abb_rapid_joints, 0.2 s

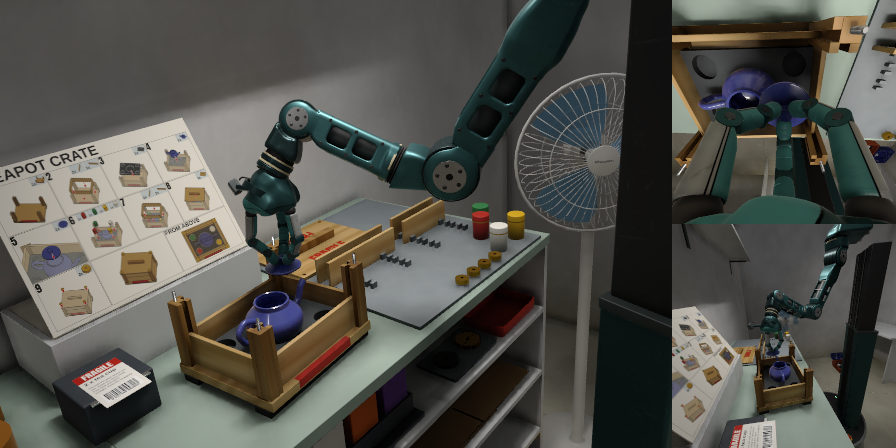R joints -42 25 92 23 -84 147, 408 352 173, 0 -1 -100, -18 -98 1, 10, tips 0 -12 152, 13 7 152, -11 7 151. Torso joints 838. Base. Camera -505 752 619, 81 -46 -37, -53 -84 -11
MoveAbsJ [-42.0,24.8,92.3,23.0,-84.2,146.9], vmax, fine, tool0;
g_MoveTo 9.9;
Set_thumb [0.0,-12.1,151.5];
Set_index [12.6,7.3,151.9];
Set_middle [-11.4,6.6,151.4];
Set_torso [837.8];
Set_base [0.0,0.0,0.0];

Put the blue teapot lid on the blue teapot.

MoveAbsJ [-48.1,26.1,88.6,23.2,-81.7,146.1], vmax, fine, tool0;
g_MoveTo 23.1;
Set_thumb [0.0,14.9,134.5];
Set_index [-21.4,-12.7,122.9];
Set_middle [20.6,-11.4,124.4];
